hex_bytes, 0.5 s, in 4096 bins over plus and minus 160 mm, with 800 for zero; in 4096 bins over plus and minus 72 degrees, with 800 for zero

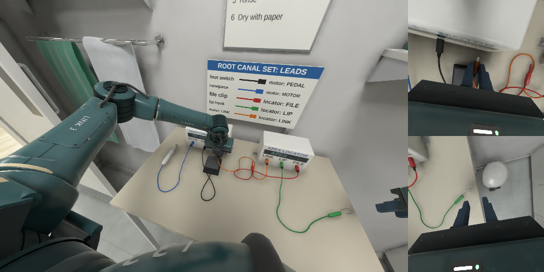R 507 387 160, 10 95 29, 95 0 -32, 30. L 70 460 440, 10 95 29, 95 0 -32, 13. Base. Camera 1353, 0 63 78, 100 0 0

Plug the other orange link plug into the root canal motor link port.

800800800800800800BB187C7A381880080D80FFFF800800800
